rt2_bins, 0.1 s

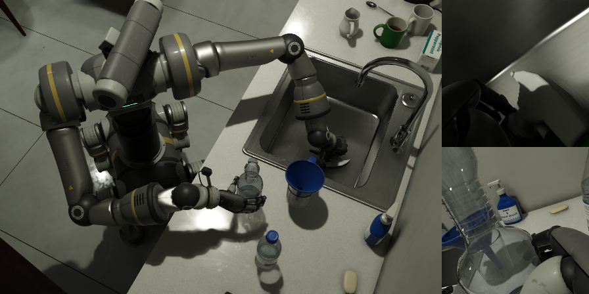R 540 264 1013, -44 77 -47, 87 50 0, 81, tips 13 -11 103, 17 89 104, 4 90 105, -10 90 102, -24 88 86. L 391 667 755, -24 5 -97, -25 -97 1, 11, tips 17 -22 104, 17 -54 105, 5 -38 52, -9 -36 47, -18 -35 43. Camera 1069 -4 2229, -49 16 -86, 32 95 0

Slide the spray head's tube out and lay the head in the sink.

0 128 128 128 128 128 128 0 128 128 128 128 128 128 128 128 128 128 128 128 128 128 128 128 128 128 128 128 128 218 127 129 128 128 126 128 128 128 128 128 128 128 128 128 128
